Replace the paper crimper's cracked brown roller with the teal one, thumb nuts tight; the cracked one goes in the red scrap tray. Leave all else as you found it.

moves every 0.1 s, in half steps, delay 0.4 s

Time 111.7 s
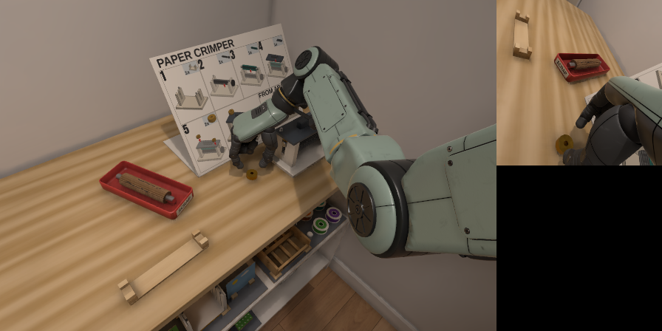C544 R500612375500600500400500492022t519528649i520585650m508552590r487549580e538554297

R500502500
hold
hold
R502516498
R502532496
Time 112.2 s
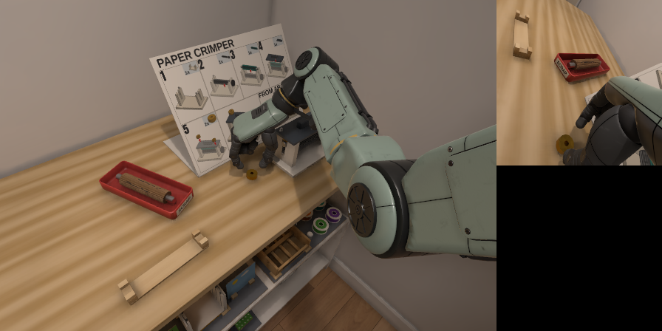C544 R500613375500600500400500492022t519528649i520585650m508552590r487549580e538554297

R502536496
R500528500
R500516500
hold
hold
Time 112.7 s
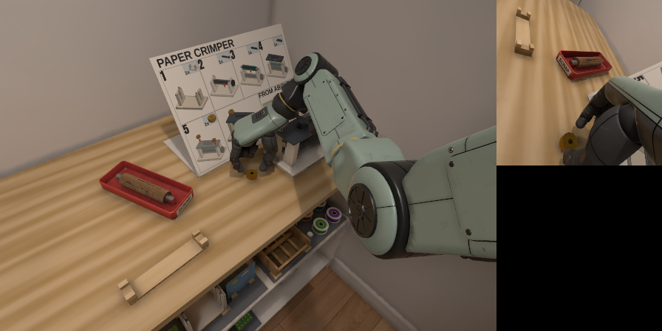C544 R500616375500600500400500492022t519528649i520585650m508552590r487549580e538554297

hold
hold
Rt500502500
Rt500505500i500497500
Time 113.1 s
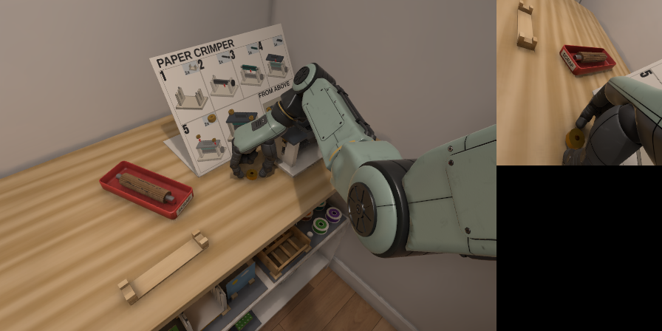C544 R500620375500600500400500492022t519528649i520585650m508552590r487549580e538554297

hold
Rt500504500i500497500
Rt500504500i500496500
Rt500504500
Rt500504500i500496500
Rt500501500i500499500
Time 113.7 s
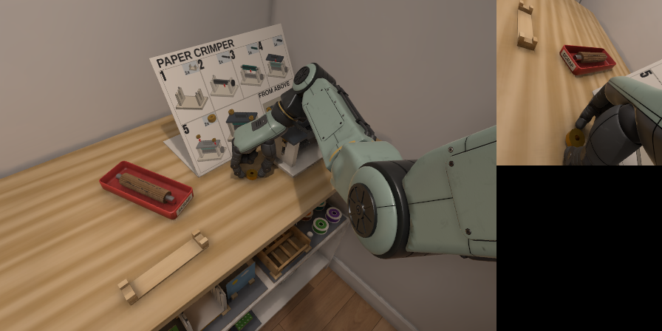C544 R500620375500600500400500492017t519532649i520583650m508552590r487549580e538554297

Rt501505499i501495499m500500498r500500499
Rt501509498i501491498m500499496r500500496
R500498500t501511497i501490497
R500480500t501512497i501489497m500500496r500500496
R502456500500502500500m500500496r500500497
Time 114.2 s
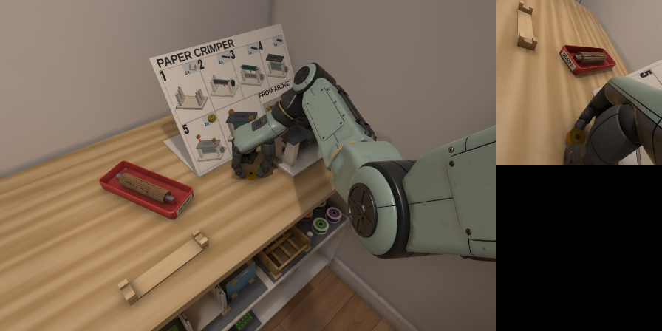C544 R500620374500600500400500492013t519534649i520580650m508552590r487549580e538554297

R504436504500504500500m500500496r500500497
R508424508500506500500m500500496r500500497
R518418518498506500500m500500496r500501497
R527420529498506500500
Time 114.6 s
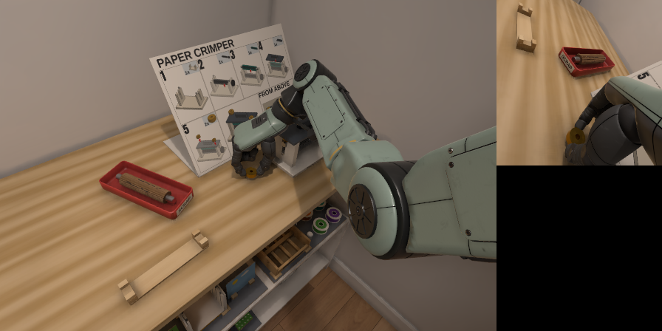C544 R500617375500600500400500493011t519535649i520579649m508552585r487549575e538554297

R539434543498506500500m500500497r500501497
R549450551498506500500
R553470553500506498500m500501498r500501497
R551488551500506498500
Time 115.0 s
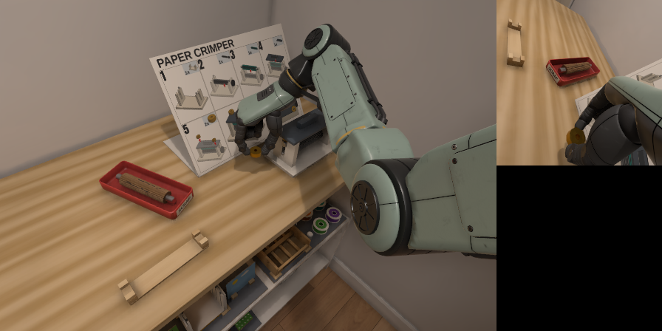C544 R503600377500600500400500497011t519535649i520579649m508552580r487549571e539554297

R541496541
R529500529500502500500t502511497m500502499r500501499
R514500514
hold
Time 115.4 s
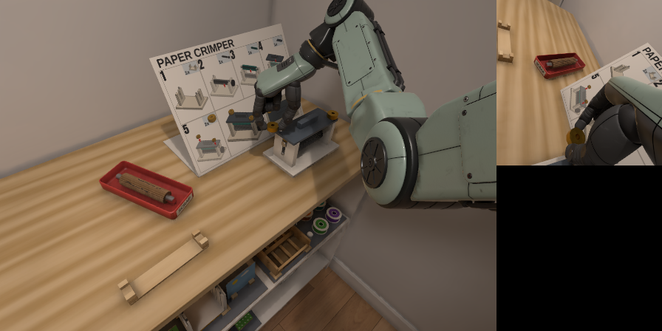C544 R514591388500600500400500502011t519535649i520579649m508552577r487550568e543548307

R500500500
hold
hold
R500506498
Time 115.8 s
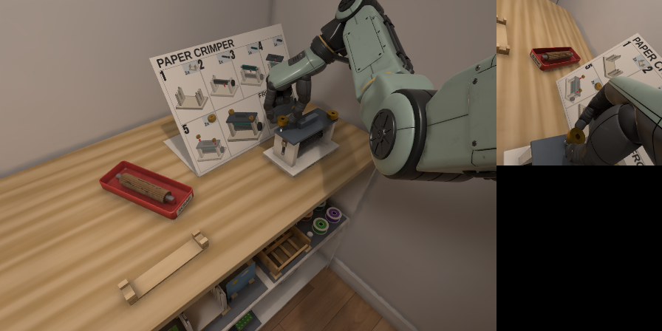C544 R519591394500600499400500503012t519536648i520579649m508554576r487551567e546543313

R500514496
R500516496
R500512498500504500500
R502506498500516500500
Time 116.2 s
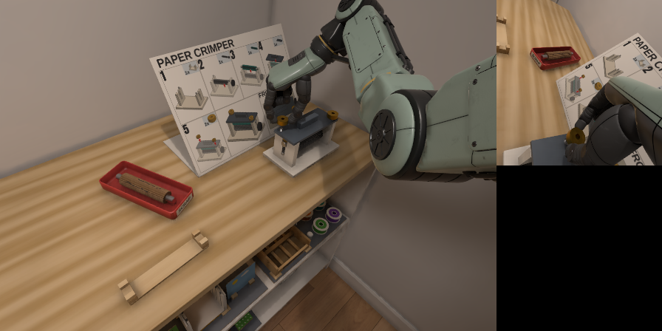C544 R519591394500600500400500503012t519536648i520579649m508554576r487552567e546543313

R502502500502530500500
R502500498502540500500
R502500498500546500500
R502500500500548500500
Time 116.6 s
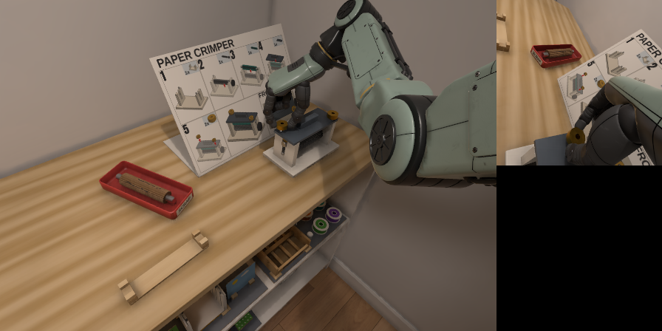C544 R519594393500600499400500506012t519536648i520579650m508554576r487552567e546544312

R502500500500548500500
R502500498500548500500
R502500498502544500500
R502500498502528500500
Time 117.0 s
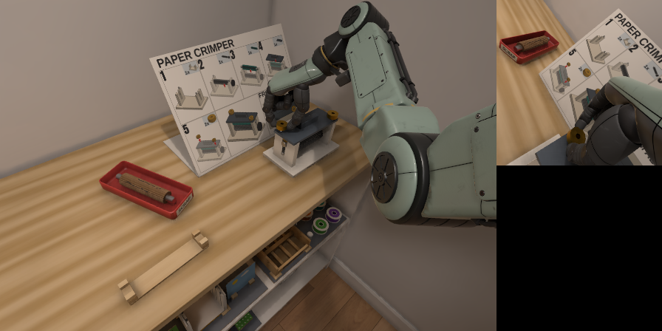C544 R519594393500600500407500537011t519537648i520579650m508554576r487552567e546550303

hold
R502500500
hold
Rt502507498i501491498
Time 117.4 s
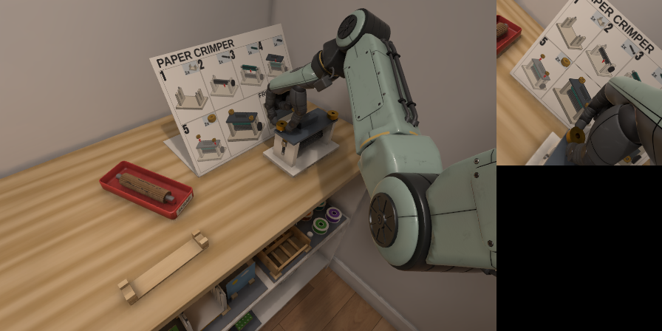C544 R519594393499600500425500566011t519537648i520580650m508554576r487552567e544556294

Rt500502500i500497500
Rt500499500i500501500
hold
R500500500t500499500
Rt500499500i500500499
Rt500497500i500502500
Rt500497500i500503500
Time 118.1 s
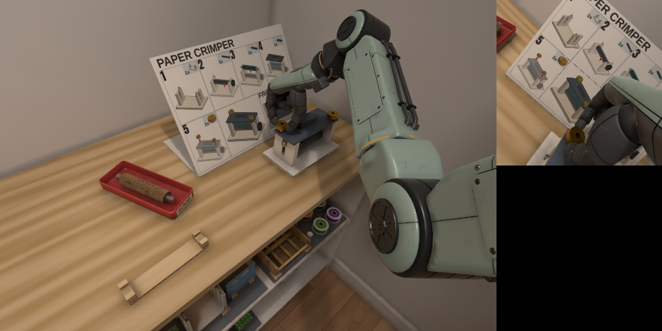C544 R519594393500600500426499567013t519536648i520581650m508554576r487552567e544557292

hold
Rt500496500m500499505r500498505
Rt500496500m500498508r500498506
Rt500496500i499499500m500498509r500499508
R504498500m499499508r500499507
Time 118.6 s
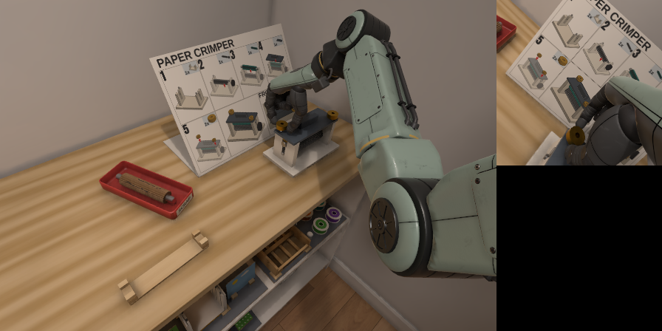C544 R519594393500600500426500567017t519533648i520584650m508554576r487552567e544557292

R520500502m500500503r500499506
R536500503500500498500m500500503r500499504
R540502495i500499500m500501502
R536502487
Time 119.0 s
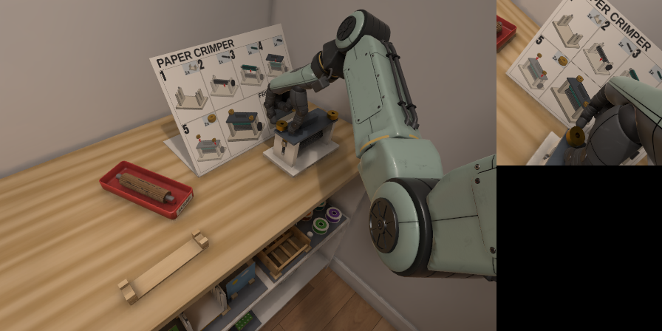C544 R519594393500600500426500567020t519529648i520584650m508552584r487550574e544557293

R524500474i501495500
R513500466i501494499m500500501
R495502462i501492499
R477502464i501493499
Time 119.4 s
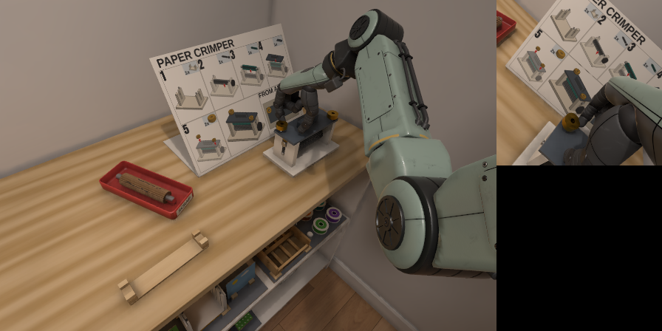C544 R526594393500600500426500567023t519529648i519589650m508552588r487549579e546557293

R464502475498498500500
R460504491i500502501
R464504507i499505501
R474504520i499507501
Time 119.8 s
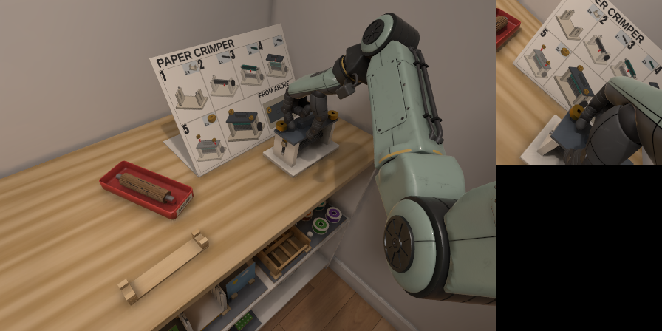C544 R529594386500600501426500568019t519528648i520580649m508552589r487549579e547559288

R485502532i498510501
R497500540i497513502
R515500540i497515502
R533500537i496512502
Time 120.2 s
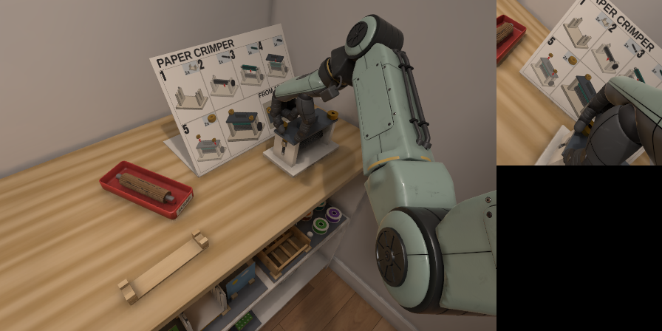C544 R521594385500600500426500567016t519528648i521575649m508552589r487549579e545560285

R540502519i498502500
R536500499i499498500
R524496480i501494499
R515498472i501494499
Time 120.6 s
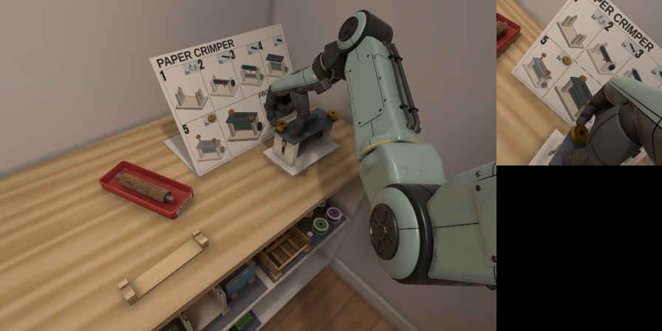C544 R521595392500600500425501566024t519528648i520591650m508552589r487549579e544557291

R503502468i501492499
R489502462i501491499
R471502463i501492499
R460502475
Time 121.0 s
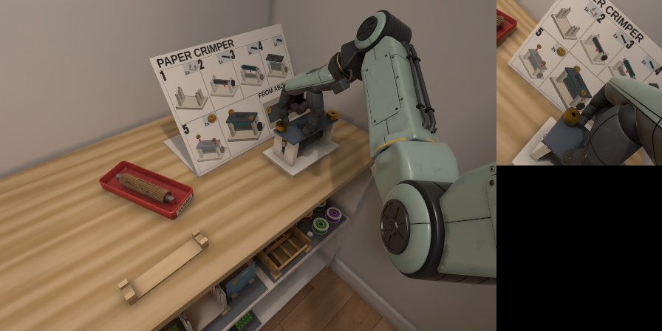C544 R528594391500600500426500567025t519528648i519592651m508552589r487549579e547557292

R460504495
R466506513i499503501
R481502528i499505501
R493500534i499508502
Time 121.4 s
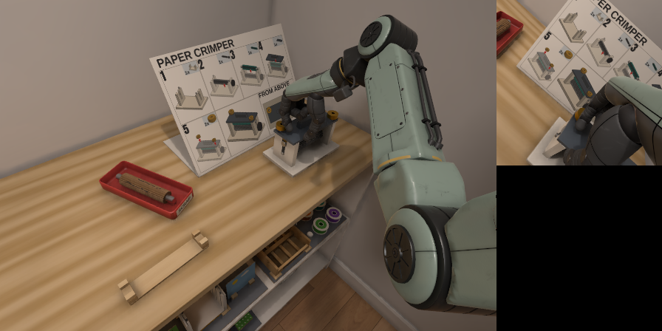C544 R526594384500600501426500568019t519528648i520579649m508552589r487549579e546560286

R505500536i498509502
R521500540i497511502
R535500531i497505500
R542500513i498499499
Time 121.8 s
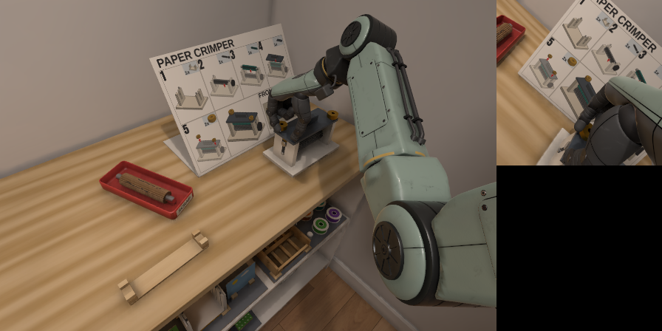C544 R519595387500600499425501567017t519528648i522577649m508552589r487549579e544560287

R536498491i499497499
R524498476i499496499
R511500470i500496499
R497502466i500493499
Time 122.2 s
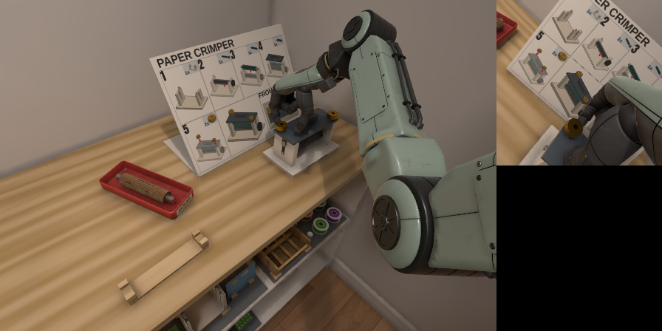C544 R524595393500600500426501567024t519528648i519590651m508552589r487549579e545557293

R483502464i500493499
R467504467i500496500
R458504483
R460504501i499503501
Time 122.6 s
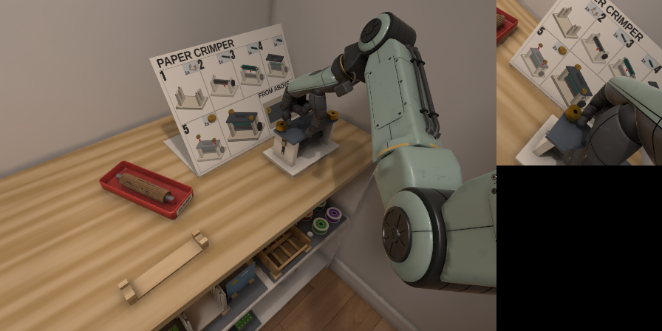C544 R529594389501600501427500568023t519528648i519588650m508552589r487549579e547558290

R472502519i499505501
R483500532i499505501
R489500542i498508501
R493498548i497509501
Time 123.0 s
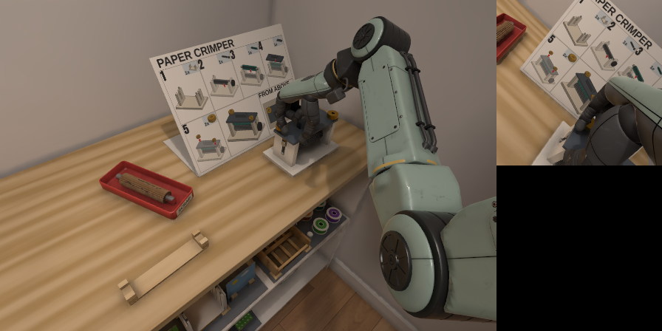C544 R523595384500600500426500567019t519528648i520580649m508552589r487549579e545561285

R501500536i497507500
R502500514i499501500
Ri500498500
hold
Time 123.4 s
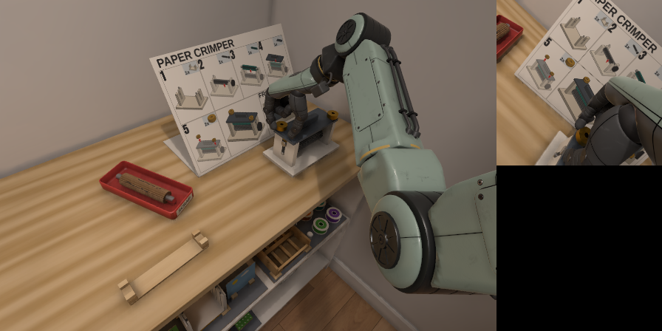C544 R518595390500600500425501567021t519528648i520584650m508552589r487549579e544558290

hold
hold
R522502500
R542500499
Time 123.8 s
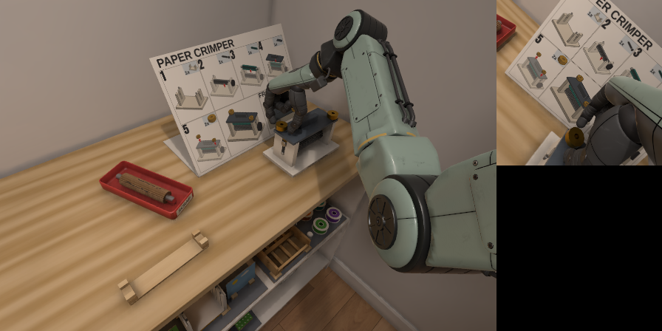C544 R519595393500600500426500567022t519528648i519586650m508552589r487549579e544556293

R542498493
R534500485i500496499
R522502474i501494499
R511500466i501492499
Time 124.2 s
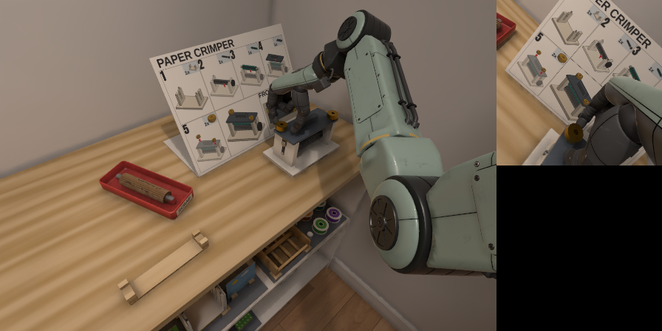C544 R522595393500600500426500567022t519528648i519587650m508552589r487549579e544557293

R493500462i501492499
R477502462i501493499
R466504475
R460504491i500502500
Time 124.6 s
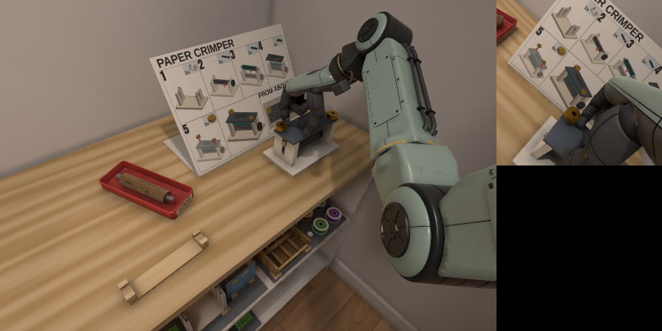C544 R529595391500600501426500568023t519528648i519588650m508552589r487549579e547558291

R468502507i499503501
R476502522i499506501
R487500530i499506501
R499498536i498509501
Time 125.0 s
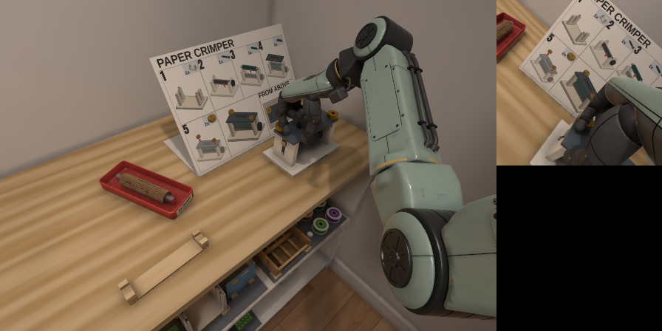C544 R524595384500600500426500567018t519528648i521578649m508552589r487549579e546560285

R515498538i497511502
R531500535i497508501
R538502517i498501500
R538500499i499497499
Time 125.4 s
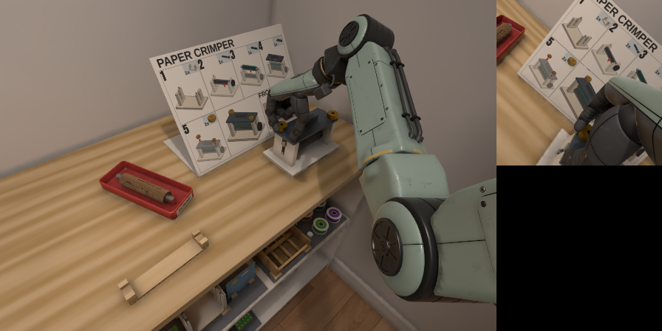C544 R519595387500600499425501566018t519528648i522578649m508552589r487549579e544559288

R528498483i499496499
R517498470i500495499
R503502466i500493499
R487502462i500491499
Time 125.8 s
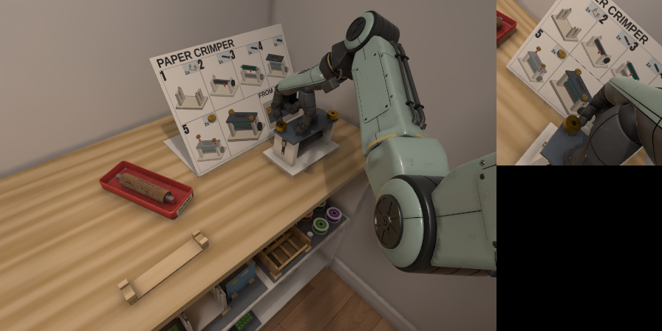C544 R525595393500600500426500567024t519528648i519591651m508552589r487549579e546557293

R471502463i500492499
R458502473
R458504495i499502501
R466504513i499503501
